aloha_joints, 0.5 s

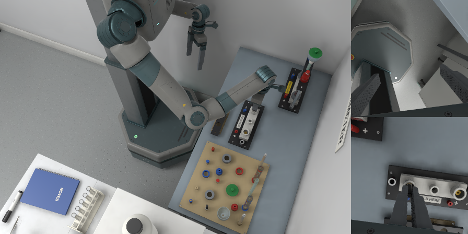R joints 44 12 -62 83 43 -96 57, 577 -26 850, 0 0 -100, 0 -100 0, 8. L joints -34 5 -8 138 -158 98 -121, 200 117 837, 3 -39 -92, 71 -64 29, 128. Torso joints 884. Base. Camera 635 -850 2309, -24 38 -89, 91 41 -6
[-0.589, 0.084, -0.142, 2.411, -2.762, 1.704, -2.114, 1.00, 0.759, 0.204, -1.090, 1.445, 0.752, -1.669, 0.994, 0.07, 0.884, 0.000, 0.000, 0.000]

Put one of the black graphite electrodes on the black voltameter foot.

[-0.589, 0.084, -0.142, 2.409, -2.763, 1.701, -2.115, 1.00, 0.762, 0.203, -1.088, 1.446, 0.755, -1.674, 0.995, 0.21, 0.884, 0.000, 0.000, 0.000]
